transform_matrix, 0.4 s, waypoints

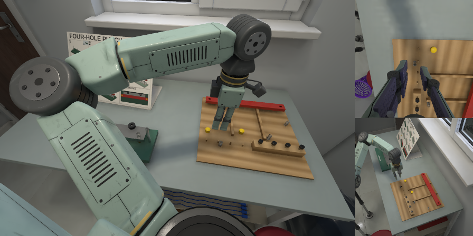R 580 55 146, -1 0 -100, 96 28 -1, 25. Base. Camera 228 34 505, 62 30 -73, 43 -90 0
matrix: -0.285 0.959 -0.009 0.580 0.959 0.285 0.004 0.055 0.006 -0.007 -1.000 0.146; gripper: 0.025
base: 0.000 0.000 0.000

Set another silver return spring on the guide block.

matrix: -0.283 0.959 0.001 0.590 0.959 0.283 0.000 0.030 -0.001 0.001 -1.000 0.072
base: -0.001 0.000 0.000
